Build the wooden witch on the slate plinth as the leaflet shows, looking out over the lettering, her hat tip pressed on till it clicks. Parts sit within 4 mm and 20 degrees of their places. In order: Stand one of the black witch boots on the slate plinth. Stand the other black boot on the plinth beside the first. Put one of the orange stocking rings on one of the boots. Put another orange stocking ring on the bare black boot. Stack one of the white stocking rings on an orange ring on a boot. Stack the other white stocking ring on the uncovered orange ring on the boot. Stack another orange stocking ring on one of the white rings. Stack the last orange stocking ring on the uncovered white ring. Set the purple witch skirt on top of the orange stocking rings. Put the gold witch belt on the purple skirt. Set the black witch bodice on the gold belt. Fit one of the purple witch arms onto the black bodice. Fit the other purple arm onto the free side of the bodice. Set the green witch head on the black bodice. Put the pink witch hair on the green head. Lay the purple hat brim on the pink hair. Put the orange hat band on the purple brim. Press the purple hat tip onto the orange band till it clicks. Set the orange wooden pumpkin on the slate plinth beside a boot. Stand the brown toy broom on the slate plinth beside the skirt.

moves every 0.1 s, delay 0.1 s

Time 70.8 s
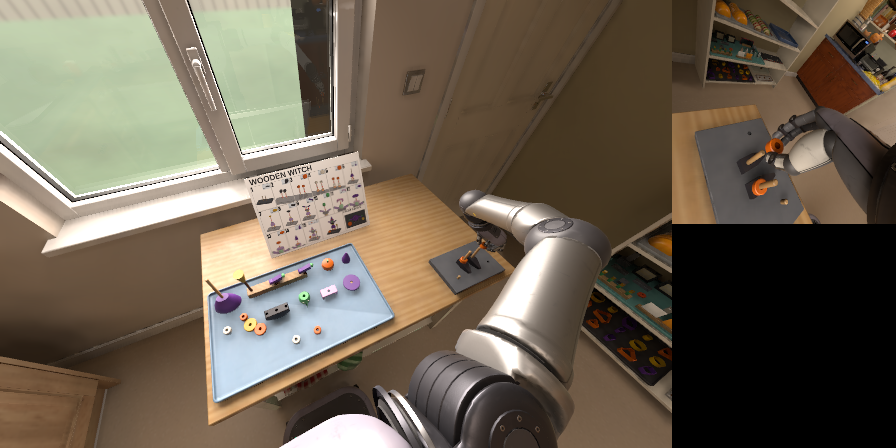C549 R619648355513598517581499441017t512523604i520553606m505553605r491535550e583569296 E477549

hold
hold
hold
R499498499
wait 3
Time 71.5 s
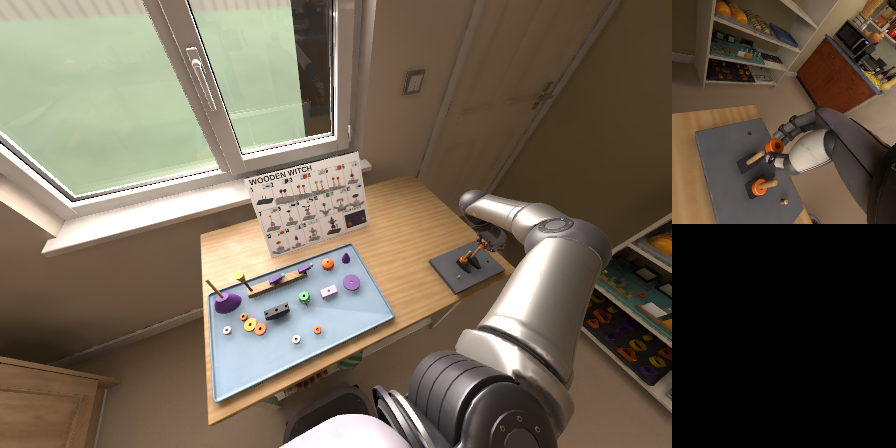C549 R619648355513598517581499441017t513523604i519553605m505553605r491535550e583569296 E477549

R499500502498500500500
R499503505497500501500
R498506506497500501500
R498508504
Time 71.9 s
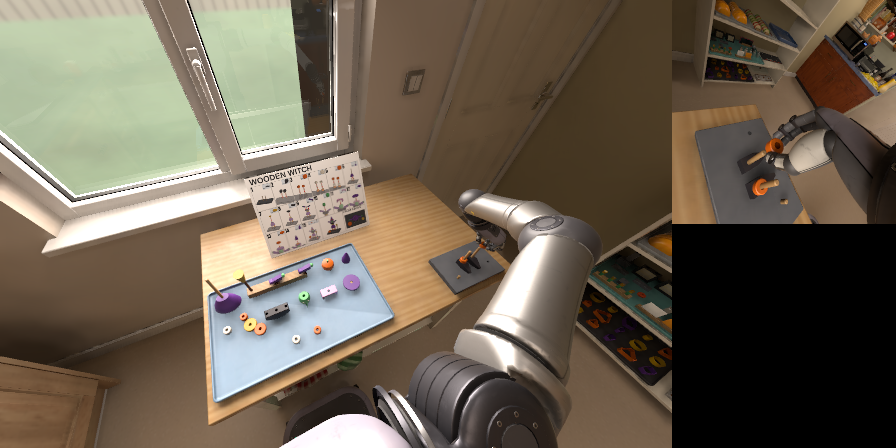C549 R619649356512598514581498441017t513523604i519553605m505553605r491535550e580570299 E477549

R498508501499500500500
R499508500
R499510499
R499514499t500505499i500496499
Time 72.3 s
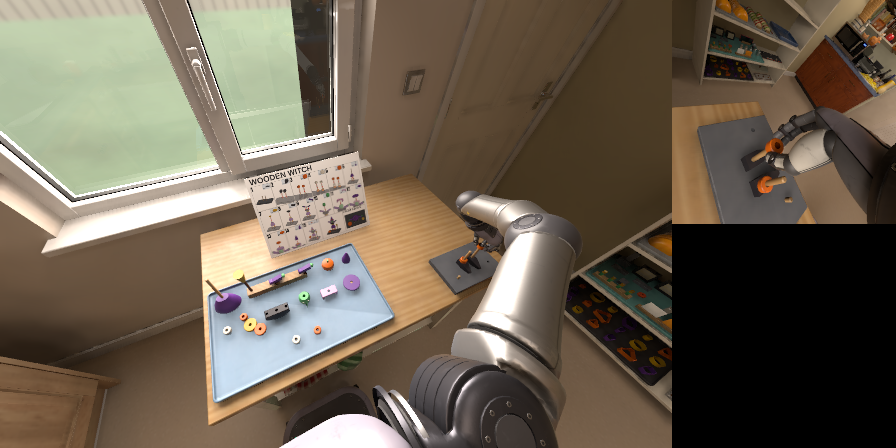C549 R619652357512598513581498441017t513523604i519553605m505553605r491535550e578572301 E477549

R499522499
R499529499
R499529499
R499525499
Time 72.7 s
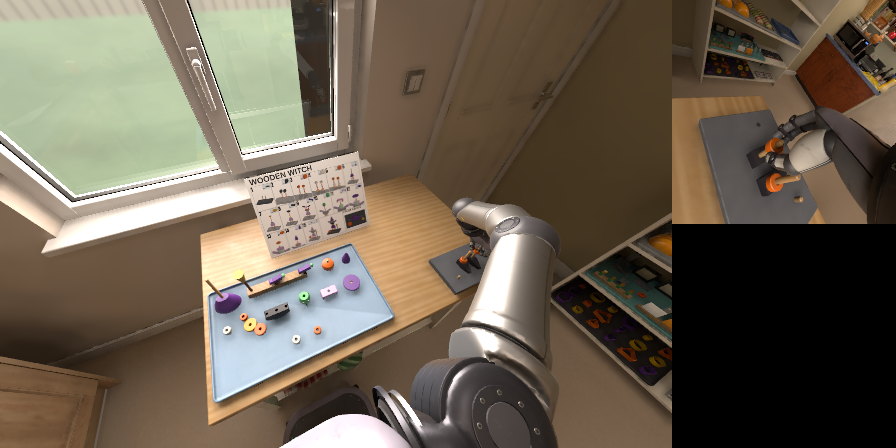C549 R619661357512598513581498441017t512523604i520553605m505553605r491535550e574578304 E477549

R500518499
R499512499
R499506499
hold
